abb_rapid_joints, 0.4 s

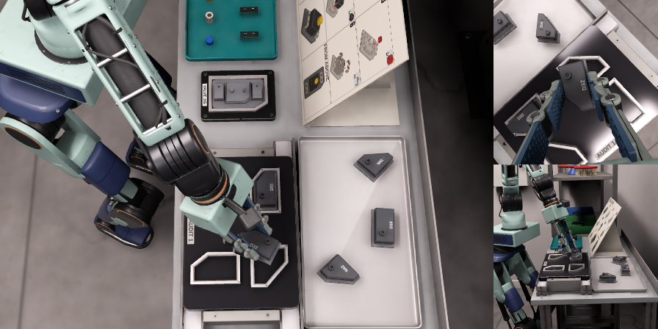R joints 50 18 16 116 16 26 -42, 483 -258 151, 41 -4 -91, -11 -99 -1, 34. Torso joints 374. Camera 571 -528 1229, -13 34 -93, 94 35 0
MoveAbsJ [49.8,18.1,15.9,115.8,15.5,26.4,-41.8], vmax, fine, tool0;
g_MoveTo 34.2;
Set_torso [374.2];

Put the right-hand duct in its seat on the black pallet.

MoveAbsJ [64.5,22.5,23.3,111.4,19.4,35.5,-69.9], vmax, fine, tool0;
g_MoveTo 23.7;
